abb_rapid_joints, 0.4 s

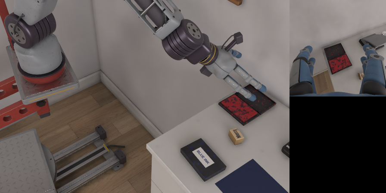R joints 58 29 99 76 35 -15, 803 -521 143, 77 -18 -61, -22 -98 1, 126, tips 18 -74 147, 18 74 147, -18 74 147, -18 -74 147. Torso joints 315. Base. Camera 243 -1018 762, 31 63 -71, 90 -44 0
MoveAbsJ [57.9,29.1,98.9,76.1,35.2,-15.4], vmax, fine, tool0;
g_MoveTo 126.1;
Set_thumb [18.4,-73.9,146.7];
Set_index [18.4,73.7,146.7];
Set_middle [-18.4,73.7,146.7];
Set_ring [-18.4,-73.7,146.7];
Set_torso [314.7];
Set_base [0.0,0.0,0.0];

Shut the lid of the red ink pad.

MoveAbsJ [57.7,42.8,85.4,77.6,49.8,-25.3], vmax, fine, tool0;
Set_thumb [18.4,-73.8,146.7];
Set_index [18.4,73.6,146.7];
Set_middle [-18.4,73.6,146.7];
Set_ring [-18.4,-73.6,146.7];
Set_base [-0.3,0.0,0.0];
